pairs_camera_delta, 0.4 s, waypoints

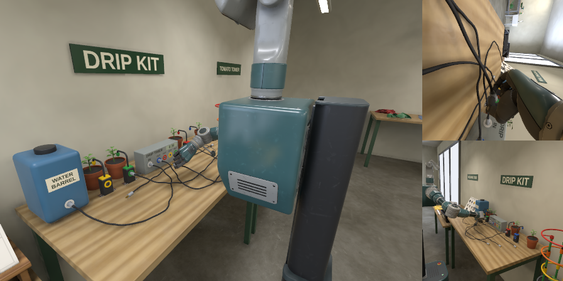R -183 130 1013, -76 58 28, -12 30 -95, 3, tips 17 34 106, 19 59 108, 7 45 63, -10 43 55, -22 42 51. Base. Camera 513, 2 -95 -31

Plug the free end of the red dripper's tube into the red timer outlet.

position x=-27 y=-16 z=+92 rotation rx=-2.4 ry=+17.2 rz=-2.1 grip=-3 thumb thumb_x=+1 thumb_y=+14 thumb_z=-7 index index_x=+3 index_y=-13 index_z=-8 middle middle_x=+0 middle_y=+0 middle_z=+1 ring ring_x=+0 ring_y=+0 ring_z=+0 little little_x=+1 little_y=+0 little_z=+0 | base forward=+0 left=+0 turn_left=+0.0
